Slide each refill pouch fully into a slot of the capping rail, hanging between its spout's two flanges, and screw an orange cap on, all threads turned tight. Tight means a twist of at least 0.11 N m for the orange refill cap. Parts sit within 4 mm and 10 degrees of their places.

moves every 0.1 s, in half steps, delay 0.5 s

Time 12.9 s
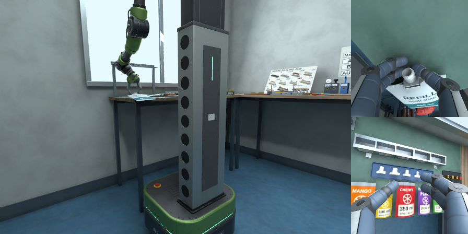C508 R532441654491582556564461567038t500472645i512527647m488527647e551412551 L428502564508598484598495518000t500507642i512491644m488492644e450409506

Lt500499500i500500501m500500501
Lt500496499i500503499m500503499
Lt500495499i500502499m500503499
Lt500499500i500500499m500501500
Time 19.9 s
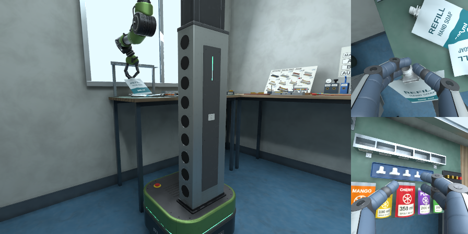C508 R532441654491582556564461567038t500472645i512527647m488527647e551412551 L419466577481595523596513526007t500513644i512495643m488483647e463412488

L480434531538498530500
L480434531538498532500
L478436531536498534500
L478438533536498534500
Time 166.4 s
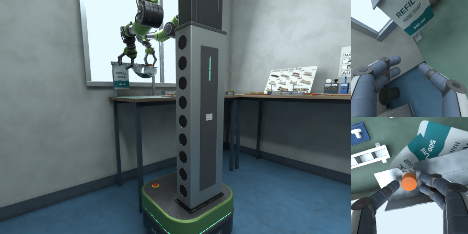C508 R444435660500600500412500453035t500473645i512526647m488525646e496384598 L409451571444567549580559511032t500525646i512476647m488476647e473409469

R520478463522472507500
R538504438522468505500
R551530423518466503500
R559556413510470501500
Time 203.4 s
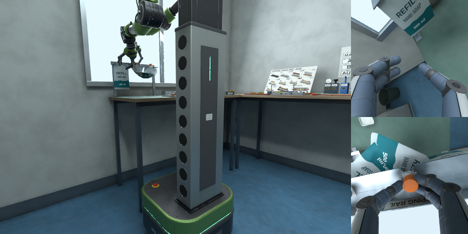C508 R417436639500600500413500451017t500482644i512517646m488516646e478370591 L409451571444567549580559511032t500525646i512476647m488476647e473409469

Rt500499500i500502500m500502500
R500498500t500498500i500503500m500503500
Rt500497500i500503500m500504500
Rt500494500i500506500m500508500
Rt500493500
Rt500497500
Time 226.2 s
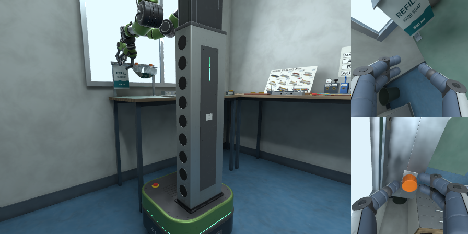C508 R390435618490598486584500446033t500474645i512525646m488525647e489387582 L409451571444567549580559511032t500525646i512476647m488476647e473409469

R504498500500530500500i500496500m500496500
R504500498500556500500t500501500i500501500m500499500
R504498496502582500500t500505498i500497499m500496499
R504498496502596500500t500510496i500494498m500493497
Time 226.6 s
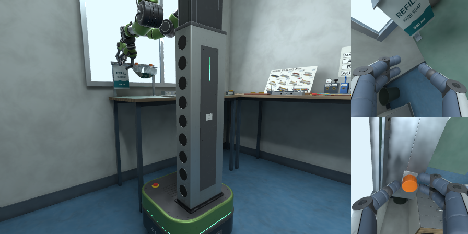C508 R390435618490598486583500444028t500477645i512523646m488522647e489387581 L409451571444567549580559511032t500525646i512476647m488476647e473409469

R504498496502604500500t500512496i500492498m500491497
R502498498500606502500t500511496i500492498m500490497
R502498498502606502500t500512495i500491497m500489496
R502498498502606500500t500511496
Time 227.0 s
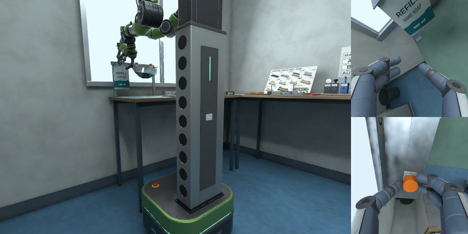C508 R390435619488598488569500428023t500480646i512520646m488519647e489387579 L409451571444567549580559511032t500525646i512476647m488476647e473409469

R500496496500606500500m500490497
R500496496500604500500t500510497i500492498
R500496496500588500500
R502496498500568500500
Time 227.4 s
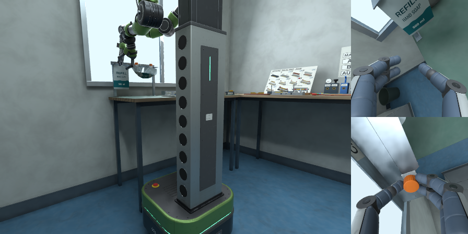C508 R390435618483598497516500401018t500483644i512519646m488518646e484384576 L409451571444567549580559511032t500525646i512476647m488476647e473409469

R502496498500542500500t500509497i500493498m500492497
Ri500494498
Rt500508497m500493497
Rt500507498i500495499
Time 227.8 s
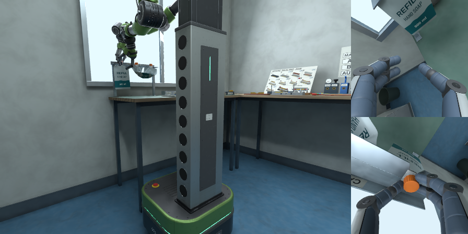C508 R390435618484598508455500411018t500483644i512518645m488518646e473372575 L409451571444567549580559511032t500525646i512476647m488476647e473409469

Rm500494498
Rt500505498i500496499m500495498
R502498500498496500500t500502499i500499499m500498499
R502498500500490500500t500499500i500501500m500501500
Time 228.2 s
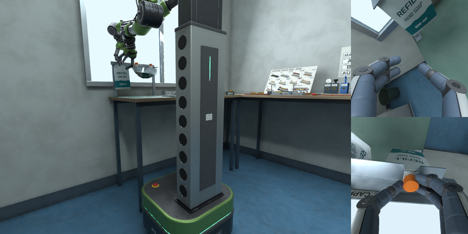C508 R390435618487598513435501424018t500483645i512518646m488517646e469364576 L409451571444567549580559511032t500525646i512476647m488476647e473409469

R504498500500478500500t500498500i500502500m500502500
R504498500500464502500t500497500i500503500m500504500
R506498500500438500500t500496500i500504500m500505500
R506500500500414500500t500495500i500505500m500505500
R506500500500396500500i500503500
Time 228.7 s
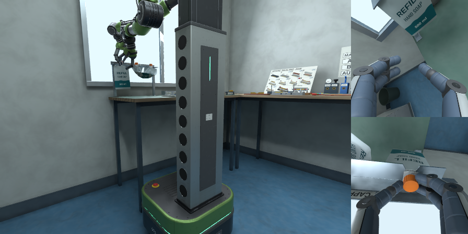C508 R390435618487598512436500423020t500481645i512519646m488518646e469364576 L409451571444567549580559511032t500525646i512476647m488476647e473409469

R506498502500388500500i500502501
R504498502500386500500
R504498502500386500500
R502500502500386502500
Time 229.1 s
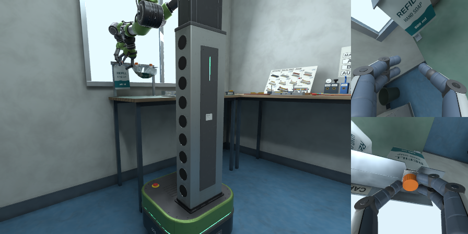C508 R390435618484598508457500410027t500478645i512522646m488522646e476376575 L409451571444567549580559511032t500525646i512476647m488476647e473409469

R502498502500390502500
R502498502502402502500t500499500
R502496500502420502500
R502496500500448502500
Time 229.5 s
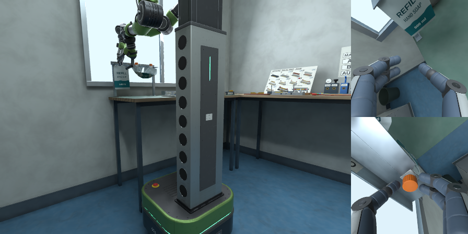C508 R390435618484599496521500402033t500475645i512525647m488524646e486386576 L409451571444567549580559511032t500525646i512476647m488476647e473409469

hold
R502498500
hold
hold
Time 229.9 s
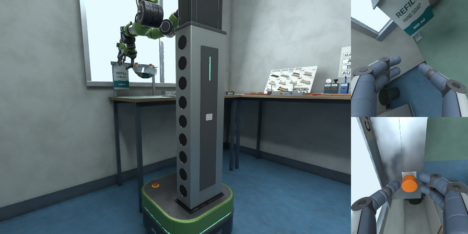C508 R390435618489599488574500433033t500474645i512525647m488524646e489387580 L409451571444567549580559511032t500525646i512476647m488476647e473409469

R504498500500504500500t500503500i500496500m500496500
R504498500500508500500t500504500i500495500
R504498500500510500500i500495500m500496500
R504500498500512500500t500504500i500495500m500496500
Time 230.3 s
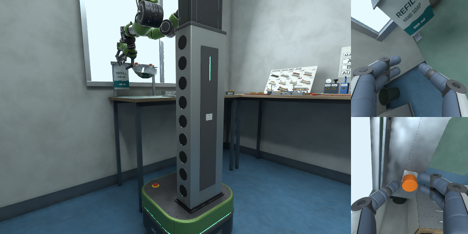C508 R390435618490598485585500447034t500474645i512525647m488524646e489387582 L409451571444567549580559511032t500525646i512476647m488476647e473409469

R504500498500532500500t500504500m500496500
R504500498500556500500t500500501i500499500m500499500
R504498498500582500500t500505499i500496499m500496499
R504498496502596500500t500510496i500491497m500492497
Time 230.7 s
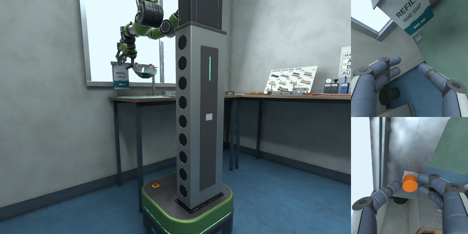C508 R390435618490598486583500444027t500477645i512521647m488521646e489387582 L409451571444567549580559511032t500525646i512476647m488476647e473409469

R502498496502604500500t500514494i500489496m500489496
R502498496502606500500t500511496i500491497
R502496498500606500500m500490497
R502496498500606500500
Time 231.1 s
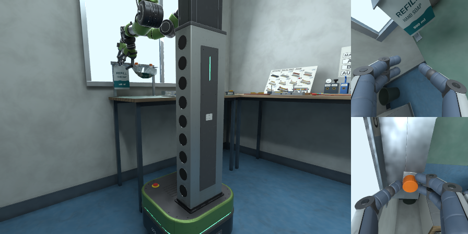C508 R390435618486598488564500423022t500479645i512518647m488519646e489388579 L409451571444567549580559511032t500525646i512476647m488476647e473409469

R500496498500606500500
R500498498502604500500t500509497m500491497
R500498498502588500500
R502496498502568500500i500492498m500492498
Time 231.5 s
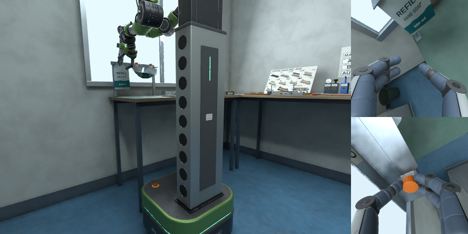C508 R390435618483598499508500400018t500482644i512516646m488518646e484384575 L409451571444567549580559511032t500525646i512476647m488476647e473409469

R502496500500542500500t500508498
Ri500493498
hold
Rt500508497i500494498m500494498
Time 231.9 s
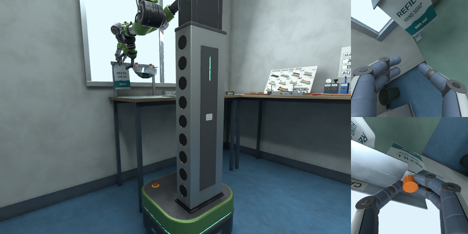C508 R390435618485598509450500413018t500482644i512516646m488517646e473372575 L409451571444567549580559511032t500525646i512476647m488476647e473409469

Rt500507498i500495499m500495498
Rt500505498i500496499
Rt500504499i500497499m500496499
R502498500498496500500t500502499i500498499m500498499
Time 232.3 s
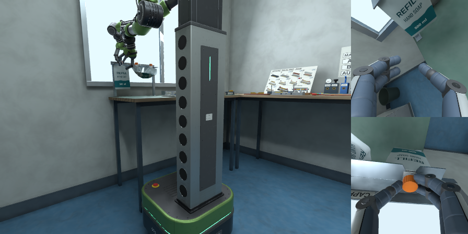C508 R390435618487598512435501424018t500481645i512516646m488517646e469364576 L409451571444567549580559511032t500525646i512476647m488476647e473409469

R502498500498492500500t500500499i500500499m500501500
R502498502498482500500t500499500i500502500m500502500
R504498502500470502500t500498500i500503500m500503500
R504498502500446502500t500496500i500504500m500504500
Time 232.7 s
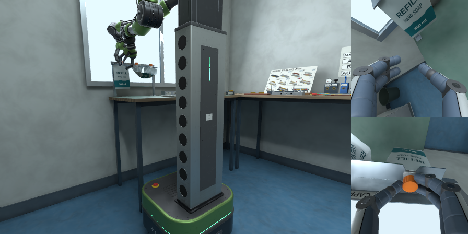C508 R390435618487598512435501424019t500481645i512516646m488517646e469364576 L409451571444567549580559511032t500525646i512476647m488476647e473409469

R506498500500420500500t500494500i500507500m500506500
R506498500500398500500t500496500
R506498500500390500500i500504501
R504498502500386500500
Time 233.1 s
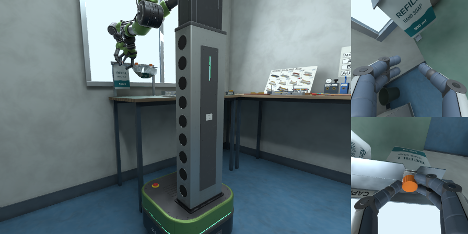C508 R390435618486598510442500419022t500479645i512518646m488519646e471368576 L409451571444567549580559511032t500525646i512476647m488476647e473409469

R504498502500386500500
R502500502500386500500
R502500502500388502500
R502498502502398502500
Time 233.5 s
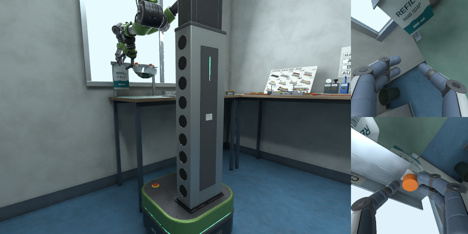C508 R390435618483598501491500400033t500474645i512524646m488524646e481382575 L409451571444567549580559511032t500525646i512476647m488476647e473409469

R502496502502414502500
R502496500500440502500
hold
hold
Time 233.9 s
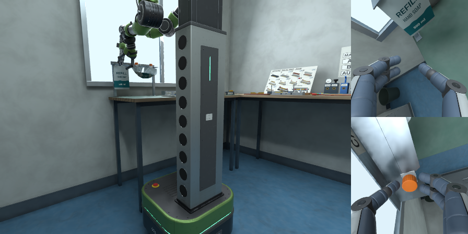C508 R390435618486599490555499417034t500474645i512525647m488525646e488387578 L409451571444567549580559511032t500525646i512476647m488476647e473409469

hold
hold
hold
R502500500500504500500t500502501i500496500m500497500
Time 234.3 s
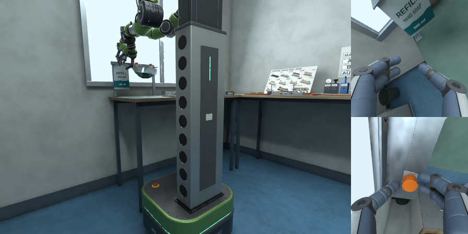C508 R390435618490599486584500446034t500474645i512525647m488525646e489387582 L409451571444567549580559511032t500525646i512476647m488476647e473409469

R502500500500508500500t500504501i500495500m500495500
R502498500500508500500i500495500
R504498500500512500500t500505500i500495500m500495500
R504498500502532500500t500503499i500498500m500499500
